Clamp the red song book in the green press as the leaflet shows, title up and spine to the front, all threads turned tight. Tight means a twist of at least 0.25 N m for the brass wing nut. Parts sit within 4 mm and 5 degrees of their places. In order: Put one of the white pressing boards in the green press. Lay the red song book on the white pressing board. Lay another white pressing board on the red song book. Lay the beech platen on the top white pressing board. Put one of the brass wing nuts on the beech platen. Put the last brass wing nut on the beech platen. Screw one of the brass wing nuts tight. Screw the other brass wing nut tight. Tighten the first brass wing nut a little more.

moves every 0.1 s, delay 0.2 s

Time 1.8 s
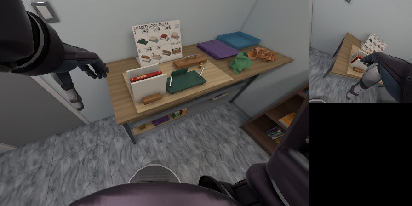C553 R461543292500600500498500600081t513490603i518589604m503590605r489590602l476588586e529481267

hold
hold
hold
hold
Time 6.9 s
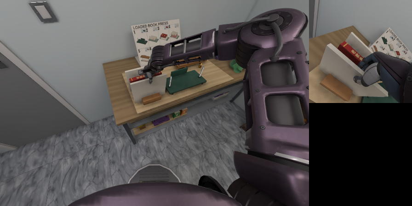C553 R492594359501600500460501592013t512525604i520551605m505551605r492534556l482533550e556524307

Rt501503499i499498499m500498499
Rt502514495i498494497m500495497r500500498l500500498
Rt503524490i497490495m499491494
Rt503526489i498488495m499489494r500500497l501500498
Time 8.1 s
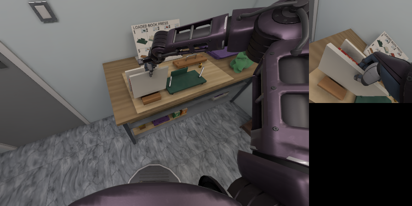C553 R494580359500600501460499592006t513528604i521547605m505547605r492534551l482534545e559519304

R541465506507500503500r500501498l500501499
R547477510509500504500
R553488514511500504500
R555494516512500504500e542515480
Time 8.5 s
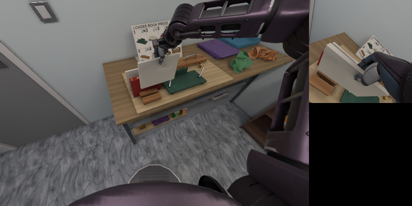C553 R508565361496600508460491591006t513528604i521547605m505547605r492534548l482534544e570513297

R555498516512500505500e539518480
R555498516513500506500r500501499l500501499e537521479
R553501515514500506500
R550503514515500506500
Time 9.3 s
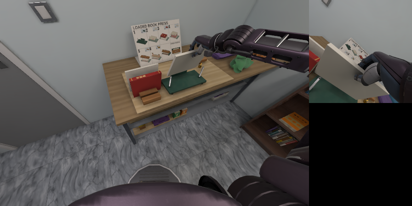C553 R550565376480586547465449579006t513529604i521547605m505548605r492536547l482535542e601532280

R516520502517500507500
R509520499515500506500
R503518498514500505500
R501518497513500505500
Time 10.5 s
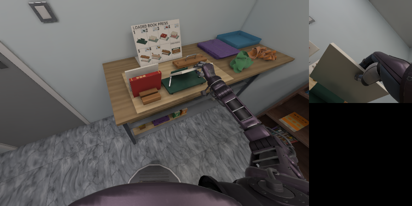C553 R559589378463540584483408536006t512529604i519548606m503548606r491536547l482535542e596593269

hold
hold
hold
hold
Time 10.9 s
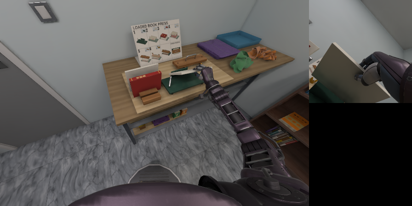C553 R559591378463535586486406532006t512529604i519548606m502547605r491536547l482535542e592598268

R499498499501500500500
Rt502522491i498484493m503487493
R498498499
hold
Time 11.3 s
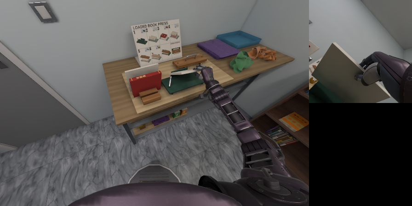C553 R559591378463535586486406532006t512529604i518548606m504548605r491536547l482535542e592598268

Rt501523490i499486493m497488493
hold
R499500499
R498503501500501501500t505524490i500489495m496487493
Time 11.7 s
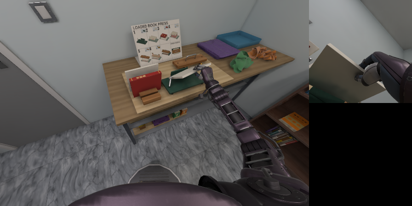C553 R559591378463535586486406532006t509528604i518546605m509548606r491536547l482535542e592599268

R497508503500502503500t508524490m495486492e495504503
R495514506499503504500
R495518507499504504500t510523490i498491496m498484490
R496521504498504503500t511524490m504486492
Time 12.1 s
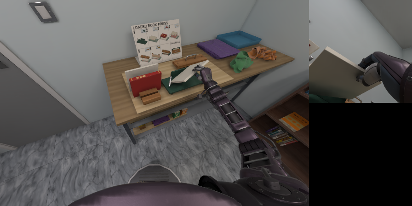C553 R558594379464534587489406532006t507528603i521546605m500548605r491536547l482535542e590600270

R499522498499502502500t507524490i496487494
R502523492500501501500e498506494
R504526488
R504528487
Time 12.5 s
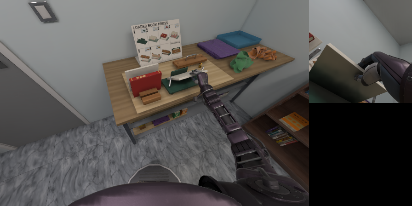C553 R558602380466535587493406534006t512528604i521546605m508547605r491536547l482535542e586604269

R503529489
R502527491t505526488i497490496m497489494
R502525494e498501499
R501520497499500500500t505527488i498493497m497491496e499499502
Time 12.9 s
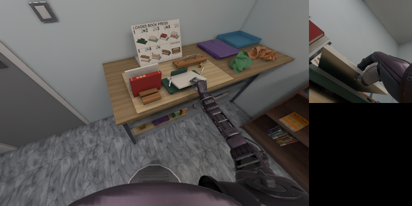C553 R559613376466534588494406534006t512526605i520544604m508545603r491536547l482535542e585606266

R499515500
R497509504
R496504507
R496501507i499490496m498488494
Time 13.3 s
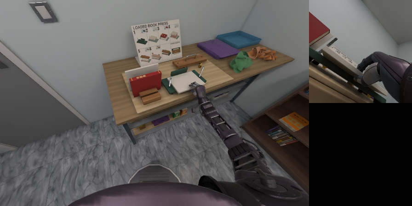C553 R560620375466533588494406533008t513526604i519546605m507547604r491536547l482535542e584607267

R497501505
hold
hold
Rt503524491i498493497
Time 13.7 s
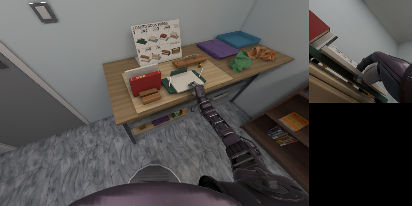C553 R559620377466533588494406533008t514526604i521546604m508547604r491536547l482535542e582607270

R497502502t501510497i499497499m498495498
Rt500499500i500501500m500501500
R497503501t500497500i500503500m501503500
Rt501495500i500504500m501505500
Rt500491500i501511500m500511500r500498502l500499503
Rt499494500i500512500m498511501r500499502
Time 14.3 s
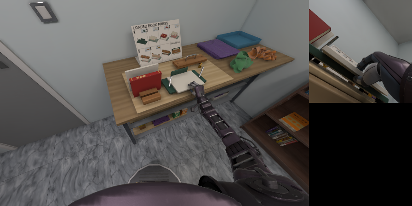C553 R559621377466534588494406534013t513524604i521549605m509550604r491536547l482535542e582607269

Rt499498500i499511500m497508501r500498505l501498505
Ri499503500m497502501r500500504l500499502
Ri499499500m499499500r500500503l501498503
Rt500501500r500500502l501499502
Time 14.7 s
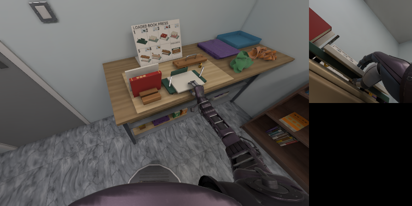C553 R559621377466535587494406535031t513518604i521562605m506561605r491534551l482534546e582607269

R500499500m500499500
Rr500500502l500500501
Rl500500501
R500500499
Rr500499501
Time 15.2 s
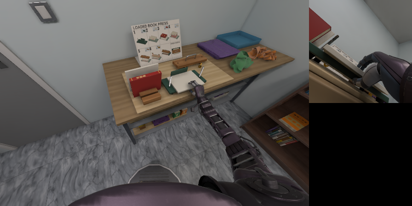C553 R559621377466535587494406535029t513519604i520560605m506560605r491534555l482532549e582607269

hold
R500499497t500492500i500508500m500508500
R502498493
R505496487
R507493480499500499500
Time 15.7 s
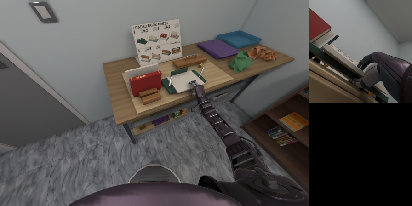C553 R560621376466535587494406535036t513515604i520564605m506564605r491533555l482532550e583607269

R505485479498498497500
R500473482496496495500
R491462491493495493500
R482455499490496492500
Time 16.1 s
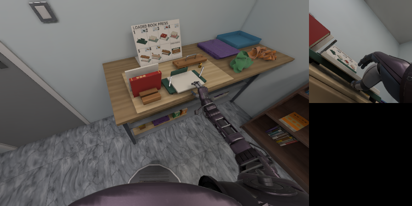C553 R562617369465537586491407536044t513511604i520568605m506568605r491533555l482532550e588606262

R473452506487497492500
R466452510485498492500
R463455513484498492500
R462456514483499492500
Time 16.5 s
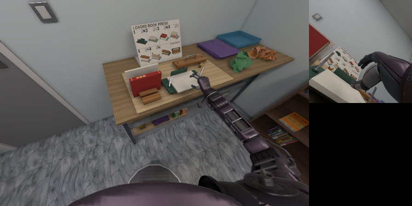C553 R553598370467555576479417551044t513511604i520568605m506568605r491533555l482532550e597596263

R461460513482500492500
R459465510482500492500
R456475507482500492500
R454484504482500492500
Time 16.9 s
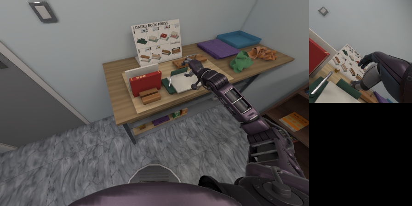C553 R538583374473575561470434568044t513511604i520568605m506568605r491533555l482532550e593587280

R453493501482500492500
R451498499482500492500
R450501499482500492500e465474535
R450501498482500492500e467463533
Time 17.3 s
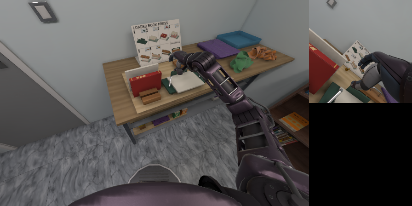C553 R522580375481588543465453581044t513511604i520568605m506568605r491533555l482532550e584581292

R452503498483500492500e467459529
R453506497483500492500e463461525
R455511496484500493500e462467520
R459516495486500494500e464473515
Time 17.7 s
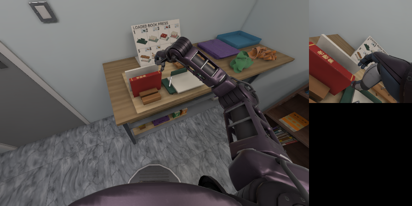C553 R504582374491597521461477589044t513511604i520568605m506568605r491533555l482532550e570569305

R467517495489500495500e469481510
R476513496493500497500e477483507
R485507497496500498500e485489504
R493502499e494495501
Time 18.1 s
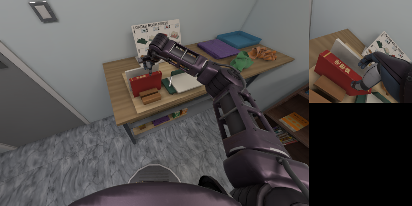C553 R489588371499600502460498592044t513511604i520568605m506568605r491533555l482532550e554557312

hold
hold
hold
hold
R499500499
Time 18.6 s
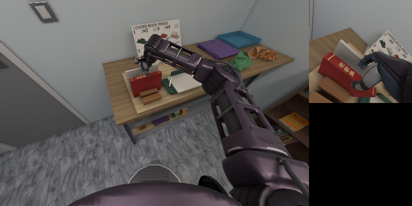C553 R487589371500600500460500592044t513511604i520568605m506568605r491533555l482532550e552555312

hold
hold
R498500499
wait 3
R500504499t500506500i500495500m500495500
R499510499
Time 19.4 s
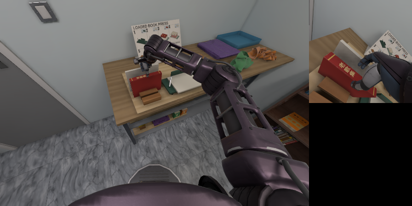C553 R487589372500600500460500592044t513511604i520568605m506568605r491533555l482532550e552555312

R499518499m500495500
R499522498t500504500i500496500m500495500
R499521498t500504500i500496500m500495500
R499515499i500496500m500495500
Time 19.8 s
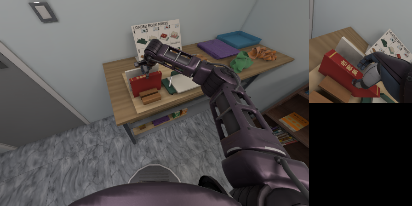C553 R487596371500600500460500592033t513517604i520563605m506562605r491533555l482532550e552559312

R499508499t500504500i500496500m500495500
Rt500504500i500496500m500495500
R499500499t500504500i500496500m499500500
Rt500499500i500496500
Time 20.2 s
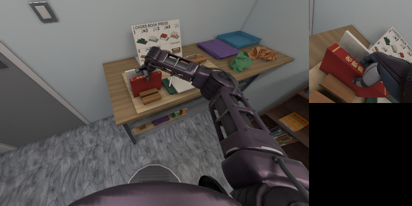C553 R487600371500600500460500592024t513520605i520558605m506557606r491533555l482532550e553561312

Rt500506499i500499500m500496499
Rt501517495i499494498m500490496r500501498l500501499
Rt502528490i498488496m500486495r500500497l501500498
R499496499t503529488i498487496m499485494l501500498
R499490499t503529488i498487496r500500498l501501498
R500478499r500500498l501500498
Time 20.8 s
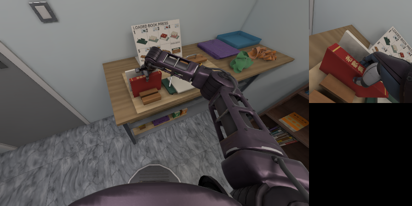C553 R487600371500600500460500592021t513522604i520556605m505556605r491534554l482533549e552561312

R501464498i499486495r500500498l500500498
R504452497m500484493r500500498l500500498e506467501
R509447495502500501500e512456498
R517446494503500501500r500501498l500501498e520459494
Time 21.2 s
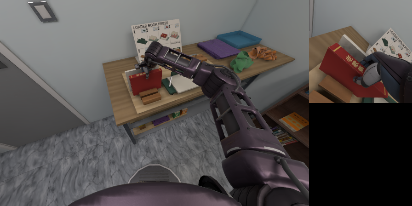C553 R487593371500600500460500592020t513523604i519556605m505556606r492534551l483533546e553557312

R525450493504500502500e528470490
R533459495506500503500e534475487
R540471499509500504500r500501498l500501499e542485483
R547482502511500505500e547499480
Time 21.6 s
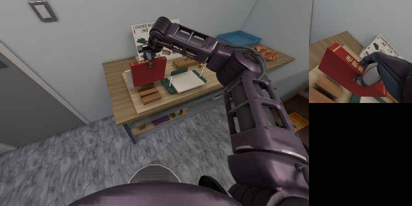C553 R493573370498600504460496592020t513523604i521556605m506556605r492534549l482534544e560542310

R553491504513500505500e549510477
R556496505514500506500e550517473
R557498506515500506500e547518470
R555500506516500506500e543517467
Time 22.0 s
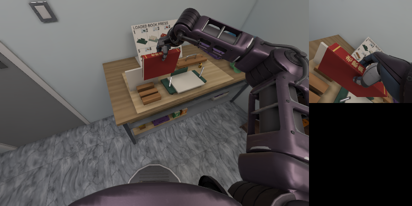C553 R511566371492598518461480590020t513523604i521556605m506556605r492535547l482535543e578541303

R552504505516500507500
R550507504517500507500
R549508504518500508500
R546510503519500508500
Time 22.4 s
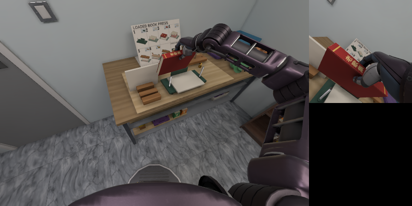C553 R535566375482590540464456582020t513523604i521555605m506556605r492535547l482535543e598549287

R543513503519500508500
R535516500519500508500
R525520497519499508500t504528489r500501499
R516523493518499508500
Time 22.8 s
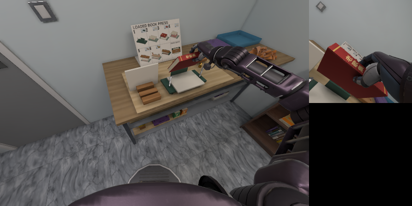C553 R551570378474577558469436571020t513523604i521555605m506556606r492535547l482535543e604556278

R509525490518500508500
R505526489517500507500
R505527489517501507500e480556482
R505525490516501507500
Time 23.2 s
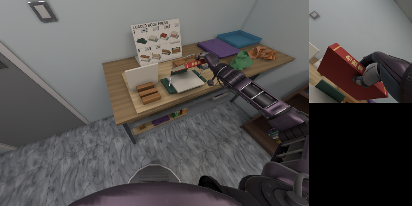C553 R559579376466558574476418553020t514522604i521555605m506555606r492536547l482535543e604575270

R504519492513501506500
R501511494509500504500
R499503497505500502500
R499500498
